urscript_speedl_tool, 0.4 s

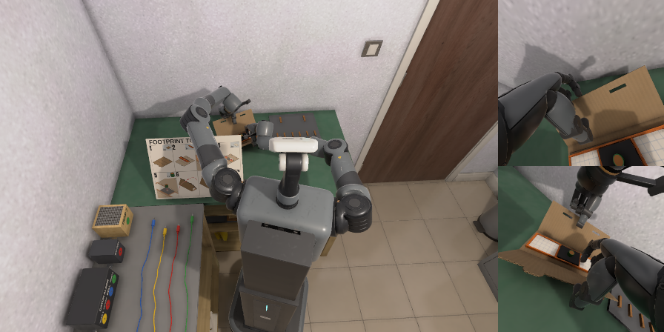R -9 1114 1048, -11 99 5, -28 -8 96, 29, tips 17 16 107, 27 78 109, 6 44 75, -13 40 66. L -124 1094 1183, 8 100 1, 56 -3 -82, 29, tips 17 -15 108, 27 -77 108, 6 -43 75, -13 -40 67. Base. Camera 2026, -1 79 61, 100 2 0

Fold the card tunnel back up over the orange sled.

speedl(in_tool([-0.008, -0.038, 0.034, 0.00, 0.00, 0.00]), a=5) # right
rq_move(175) # right
set_thumb([0.000, -0.002, 0.003]) # right
set_index([0.000, 0.000, 0.000]) # right
set_middle([0.000, 0.000, 0.000]) # right
set_ring([0.000, 0.000, 0.000]) # right
speedl(in_tool([0.005, -0.045, 0.044, 0.00, 0.00, 0.00]), a=5) # left
rq_move(207) # left
set_thumb([0.000, 0.000, 0.000]) # left
set_index([-0.001, -0.005, 0.002]) # left
set_middle([0.000, 0.000, 0.000]) # left
set_ring([0.000, 0.000, 0.000]) # left
set_base([0.000, 0.000, 0.000])
